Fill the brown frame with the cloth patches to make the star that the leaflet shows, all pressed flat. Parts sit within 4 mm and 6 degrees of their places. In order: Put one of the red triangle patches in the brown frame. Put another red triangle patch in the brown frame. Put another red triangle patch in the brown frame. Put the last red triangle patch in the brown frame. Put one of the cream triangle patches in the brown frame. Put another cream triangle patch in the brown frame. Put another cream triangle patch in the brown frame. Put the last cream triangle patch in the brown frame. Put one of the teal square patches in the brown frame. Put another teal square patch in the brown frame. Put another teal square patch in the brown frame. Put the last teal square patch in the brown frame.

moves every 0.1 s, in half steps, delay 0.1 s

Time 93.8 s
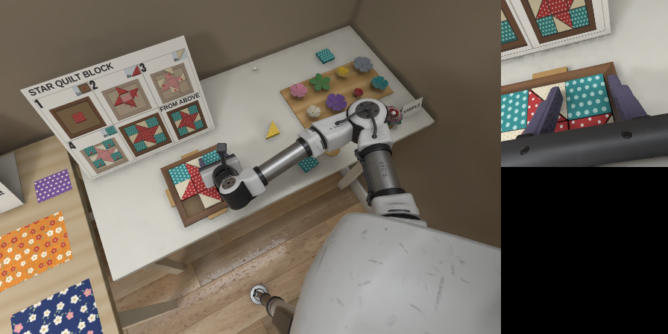C567 R470694339463561570589500546063e570639339

hold
hold
hold
hold
hold
R500496498500500500467
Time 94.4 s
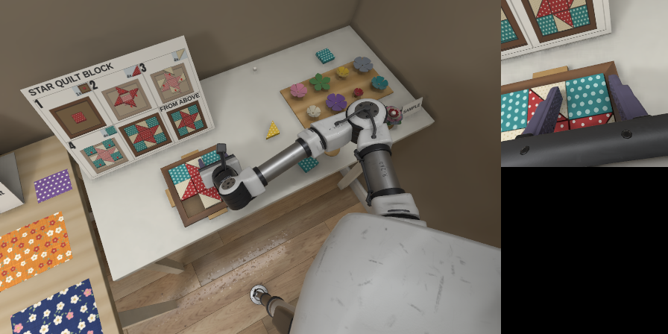C567 R470694339463561570589500546061e570639339

R498492498e498488502
hold
hold
R500508500
R500512500
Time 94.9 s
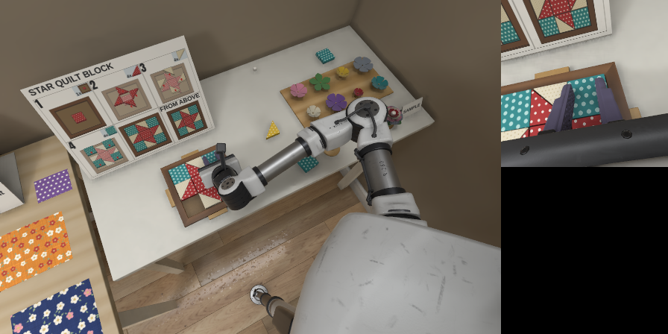C567 R470693339463561570589500546028e570637339

R500510500
hold
hold
R507488505500500500540
R515472517500500498540
